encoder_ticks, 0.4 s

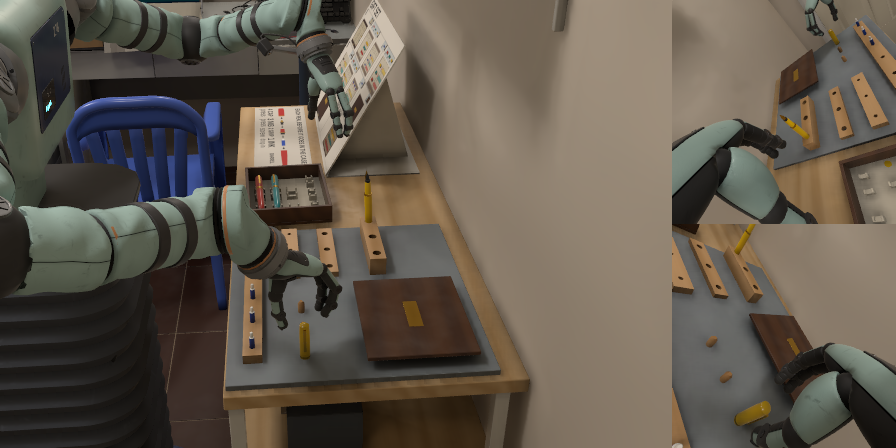R joints 37 83 -54 125 58 -47 56, 424 -271 80, 4 1 -100, 91 42 4, 45, tips 13 10 105, 20 67 105, 5 68 106. L joints 46 50 -27 104 103 -91 12, 494 174 168, 1 1 -100, -50 87 0, 81, tips 13 10 103, 20 -87 105, 5 -86 105. Torso joints 285. Base. Camera 392 -1082 661, 8 87 -48, 100 -9 0
2471,2992,1430,3473,2706,1510,2686,45,13,10,105,20,67,105,5,68,106,2567,2623,1745,3235,3218,1018,2181,81,13,10,103,20,-87,105,5,-86,105,285,0,0,2048

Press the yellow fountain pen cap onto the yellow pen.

2470,2988,1427,3467,2705,1517,2675,35,13,17,105,20,62,105,5,63,106,2567,2622,1745,3235,3219,1018,2180,81,13,11,103,20,-89,104,5,-90,106,285,0,0,2048
